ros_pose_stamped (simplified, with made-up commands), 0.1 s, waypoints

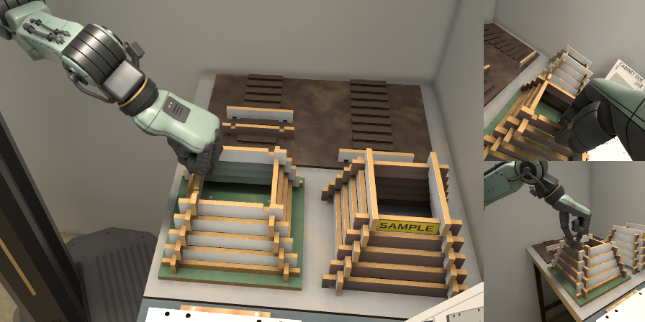R 282 -272 175, 3 -1 -100, 83 -55 3, 0, tips 19 45 149, 21 70 151, 8 53 77, -13 51 68. Base. Camera 160 -864 818, 22 65 -73, 94 -34 -2
pose: {position: {x: 0.2821, y: -0.2721, z: 0.1746}, orientation: {x: 0.880, y: 0.474, z: 0.013, w: 0.010}}
gripper: {position: 0.0000}
thumb: {thumb_x: 0.0190, thumb_y: 0.0452, thumb_z: 0.1488}
index: {index_x: 0.0214, index_y: 0.0703, index_z: 0.1506}
middle: {middle_x: 0.0083, middle_y: 0.0535, middle_z: 0.0765}
ring: {ring_x: -0.0133, ring_y: 0.0509, ring_z: 0.0681}
base: {forward: 0.0000, left: 0.0000, turn_left: 0.000}

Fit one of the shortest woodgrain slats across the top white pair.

pose: {position: {x: 0.2835, y: -0.2701, z: 0.1907}, orientation: {x: 0.880, y: 0.474, z: 0.010, w: 0.013}}
gripper: {position: 0.0009}
thumb: {thumb_x: 0.0192, thumb_y: 0.0447, thumb_z: 0.1485}
index: {index_x: 0.0215, index_y: 0.0703, index_z: 0.1496}
middle: {middle_x: 0.0082, middle_y: 0.0530, middle_z: 0.0768}
ring: {ring_x: -0.0132, ring_y: 0.0500, ring_z: 0.0694}
base: {forward: 0.0001, left: 0.0001, turn_left: 0.001}
